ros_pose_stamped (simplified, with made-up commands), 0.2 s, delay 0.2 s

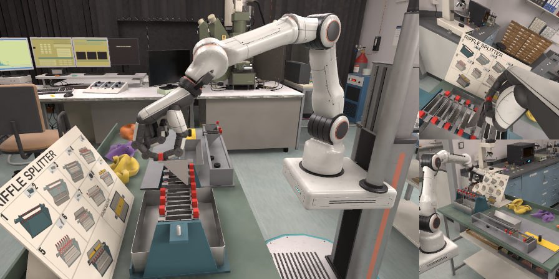R 654 332 215, -1 19 -98, 100 4 0, 0, tips 25 51 154, 26 79 156, 10 64 89, -15 61 79, -31 60 72. Base. Camera 555 970 509, -4 -94 -35, -100 4 1
pose: {position: {x: 0.6543, y: 0.3318, z: 0.2152}, orientation: {x: -0.689, y: -0.718, z: -0.068, w: 0.071}}
gripper: {position: 0.0000}
thumb: {thumb_x: 0.0247, thumb_y: 0.0508, thumb_z: 0.1541}
index: {index_x: 0.0261, index_y: 0.0788, index_z: 0.1562}
middle: {middle_x: 0.0095, middle_y: 0.0639, middle_z: 0.0894}
ring: {ring_x: -0.0147, ring_y: 0.0605, ring_z: 0.0795}
little: {little_x: -0.0313, little_y: 0.0597, little_z: 0.0720}
base: {forward: 0.0000, left: 0.0000, turn_left: 0.000}

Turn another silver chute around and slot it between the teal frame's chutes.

pose: {position: {x: 0.6540, y: 0.3278, z: 0.2078}, orientation: {x: -0.689, y: -0.718, z: -0.067, w: 0.071}}
thumb: {thumb_x: 0.0255, thumb_y: 0.0582, thumb_z: 0.1506}
index: {index_x: 0.0279, index_y: 0.0708, index_z: 0.1517}
middle: {middle_x: 0.0095, middle_y: 0.0640, middle_z: 0.0894}
ring: {ring_x: -0.0142, ring_y: 0.0604, ring_z: 0.0798}
little: {little_x: -0.0306, little_y: 0.0597, little_z: 0.0720}
base: {forward: -0.0001, left: 0.0002, turn_left: 0.000}
